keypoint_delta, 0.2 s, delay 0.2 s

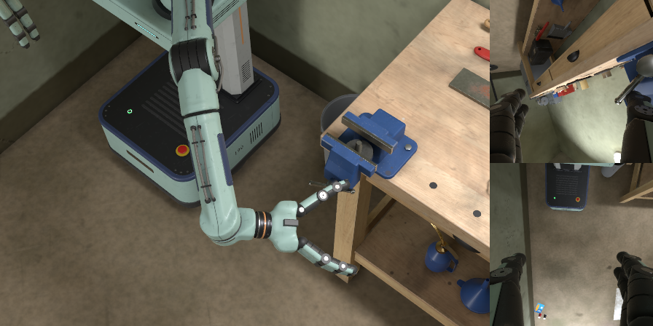R -646 1259 1207, 0 100 0, 75 0 -66, 152, tips 0 -92 177, 15 90 178, -15 90 178. L 121 1515 762, 96 28 5, 3 -27 96, 152, tips 0 104 171, 15 -91 178, -15 -91 178. Camera 1577, -6 85 53, 100 7 0

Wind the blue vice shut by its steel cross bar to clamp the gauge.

R502500497500500501500501501 L494494507503512474495493508t500461514m500500500
